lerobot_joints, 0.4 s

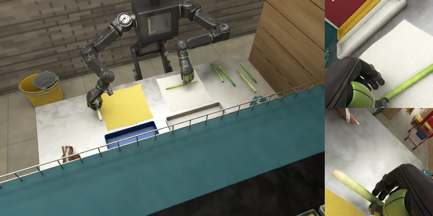R joints 60 63 -52 84 -142 104 -87, 494 -537 914, 0 0 -100, 9 -100 0, 13, tips 15 32 124, 21 60 126, 4 59 126, -13 56 121, -28 56 109. L joints 85 27 -91 117 -133 87 -92, 459 32 908, 0 0 -100, -100 5 0, 23, tips 14 -28 124, 21 -66 126, 4 -66 126, -13 -66 121, -28 -68 109. Torso joints 381. Base. Camera 1621 -492 2164, -61 20 -77, 33 94 -2
{"right_j1.pos": 59.9, "right_j2.pos": 62.7, "right_j3.pos": -52.0, "right_j4.pos": 84.5, "right_j5.pos": -142.0, "right_j6.pos": 103.9, "right_j7.pos": -86.9, "right_grip.pos": 13, "right_thumb_x.pos": 15.4, "right_thumb_y.pos": 31.9, "right_thumb_z.pos": 124.5, "right_index_x.pos": 21.1, "right_index_y.pos": 59.8, "right_index_z.pos": 125.6, "right_middle_x.pos": 4.0, "right_middle_y.pos": 59.0, "right_middle_z.pos": 125.9, "right_ring_x.pos": -12.6, "right_ring_y.pos": 56.1, "right_ring_z.pos": 121.1, "right_little_x.pos": -27.8, "right_little_y.pos": 55.5, "right_little_z.pos": 109.4, "left_j1.pos": 84.9, "left_j2.pos": 27.1, "left_j3.pos": -91.4, "left_j4.pos": 116.5, "left_j5.pos": -133.0, "left_j6.pos": 87.1, "left_j7.pos": -91.7, "left_grip.pos": 24, "left_thumb_x.pos": 14.5, "left_thumb_y.pos": -27.5, "left_thumb_z.pos": 124.3, "left_index_x.pos": 21.1, "left_index_y.pos": -65.9, "left_index_z.pos": 125.6, "left_middle_x.pos": 3.9, "left_middle_y.pos": -65.8, "left_middle_z.pos": 125.5, "left_ring_x.pos": -12.7, "left_ring_y.pos": -66.4, "left_ring_z.pos": 121.2, "left_little_x.pos": -27.9, "left_little_y.pos": -68.4, "left_little_z.pos": 109.3, "t1.pos": 381.0, "forward.pos": 0.0, "left.pos": 0.0, "turn_left.pos": 0.0}

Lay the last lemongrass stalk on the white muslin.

{"right_j1.pos": 61.2, "right_j2.pos": 64.1, "right_j3.pos": -52.9, "right_j4.pos": 93.4, "right_j5.pos": -139.4, "right_j6.pos": 106.5, "right_j7.pos": -86.4, "right_grip.pos": 0, "right_thumb_x.pos": 15.9, "right_thumb_y.pos": 41.4, "right_thumb_z.pos": 121.9, "right_index_x.pos": 20.8, "right_index_y.pos": 55.3, "right_index_z.pos": 123.7, "right_middle_x.pos": 4.2, "right_middle_y.pos": 56.2, "right_middle_z.pos": 123.9, "right_ring_x.pos": -12.5, "right_ring_y.pos": 55.2, "right_ring_z.pos": 120.8, "right_little_x.pos": -27.7, "right_little_y.pos": 55.5, "right_little_z.pos": 109.4, "left_j1.pos": 86.9, "left_j2.pos": 29.6, "left_j3.pos": -89.5, "left_j4.pos": 116.2, "left_j5.pos": -129.9, "left_j6.pos": 90.9, "left_j7.pos": -89.5, "left_grip.pos": 25, "left_thumb_x.pos": 14.4, "left_thumb_y.pos": -27.7, "left_thumb_z.pos": 124.3, "left_index_x.pos": 21.1, "left_index_y.pos": -66.3, "left_index_z.pos": 125.6, "left_middle_x.pos": 3.9, "left_middle_y.pos": -66.2, "left_middle_z.pos": 125.6, "left_ring_x.pos": -12.7, "left_ring_y.pos": -65.7, "left_ring_z.pos": 121.1, "left_little_x.pos": -27.8, "left_little_y.pos": -68.5, "left_little_z.pos": 109.3, "t1.pos": 380.6, "forward.pos": -0.3, "left.pos": 0.0, "turn_left.pos": 0.0}
